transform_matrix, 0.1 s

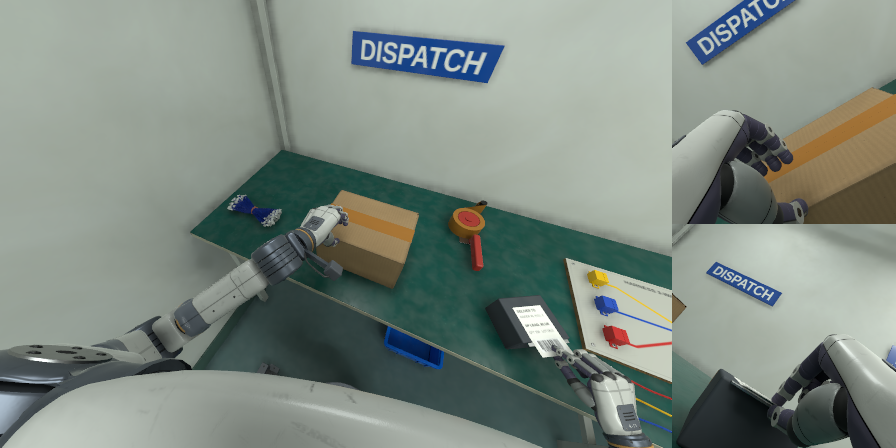R 322 -465 82, 85 24 -47, 45 13 88, 0, tips 15 39 124, 17 51 125, 6 44 71, -10 40 63, -21 39 57. L 487 73 197, 46 -26 -85, -83 20 -51, 36, tips 15 -21 125, 21 -72 125, 4 -72 125, -13 -74 121, -27 -75 109. Base. Camera 126 15 663, 63 12 -77, 19 -98 0
right matrix: -0.269 0.451 0.851 0.322 0.963 0.125 0.238 -0.465 0.001 0.883 -0.469 0.082; gripper: 0.000; thumb: 0.015 0.039 0.124; index: 0.017 0.051 0.125; middle: 0.006 0.044 0.071; ring: -0.010 0.040 0.063; little: -0.021 0.039 0.057
left matrix: -0.307 -0.834 0.458 0.487 -0.944 0.205 -0.260 0.073 0.124 -0.512 -0.850 0.197; gripper: 0.036; thumb: 0.015 -0.021 0.125; index: 0.021 -0.072 0.125; middle: 0.004 -0.072 0.125; ring: -0.013 -0.074 0.121; little: -0.027 -0.075 0.109
base: 0.000 0.000 0.000

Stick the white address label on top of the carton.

right matrix: -0.269 0.453 0.850 0.309 0.963 0.125 0.238 -0.468 0.001 0.882 -0.470 0.085; thumb: 0.016 0.048 0.120; index: 0.018 0.040 0.121; middle: 0.006 0.044 0.069; ring: -0.010 0.040 0.061; little: -0.021 0.039 0.055
left matrix: -0.307 -0.834 0.458 0.487 -0.944 0.205 -0.260 0.073 0.123 -0.512 -0.850 0.197; index: 0.021 -0.071 0.125; ring: -0.013 -0.073 0.121; little: -0.028 -0.075 0.109
